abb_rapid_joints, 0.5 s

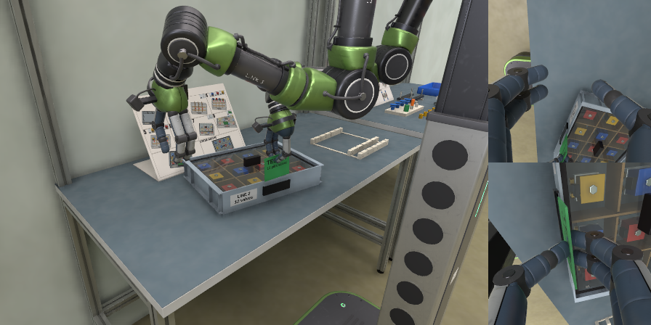R joints -58 13 80 29 -104 77, 295 166 142, 15 -10 -98, 96 -23 17, 0, tips 0 -6 144, 12 6 146, -12 7 146. L joints 65 -7 122 36 -94 124, 287 511 261, 0 0 -100, 100 0 0, 45, tips 0 32 146, 12 -30 146, -12 -30 147. Torso joints 831. Base. Camera -264 833 512, 66 -63 -41, -69 -73 1
T_ROB_R: MoveAbsJ [-57.5,12.7,80.0,28.5,-104.4,76.6], vmax, fine, tool0;
T_ROB_R: g_MoveTo 0.0;
T_ROB_R: Set_thumb [0.0,-6.5,143.8];
T_ROB_R: Set_index [11.5,5.9,146.0];
T_ROB_R: Set_middle [-11.5,6.5,145.8];
T_ROB_L: MoveAbsJ [64.9,-7.0,121.7,35.7,-94.2,124.2], vmax, fine, tool0;
T_ROB_L: g_MoveTo 45.3;
T_ROB_L: Set_thumb [0.0,32.1,145.7];
T_ROB_L: Set_index [11.5,-30.2,146.4];
T_ROB_L: Set_middle [-11.5,-30.3,147.0];
Set_torso [831.4];
Set_base [0.0,0.0,0.0];

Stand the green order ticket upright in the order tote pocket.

T_ROB_R: MoveAbsJ [-57.5,13.4,75.7,28.1,-101.3,74.9], vmax, fine, tool0;
T_ROB_R: Set_thumb [0.0,15.9,130.1];
T_ROB_R: Set_index [11.5,-14.8,134.2];
T_ROB_R: Set_middle [-11.5,-12.2,136.4];
T_ROB_L: g_MoveTo 45.1;
T_ROB_L: Set_thumb [0.0,32.0,145.7];
T_ROB_L: Set_index [11.5,-29.8,146.3];
T_ROB_L: Set_middle [-11.5,-30.2,147.0];
Set_base [0.1,0.1,0.0];
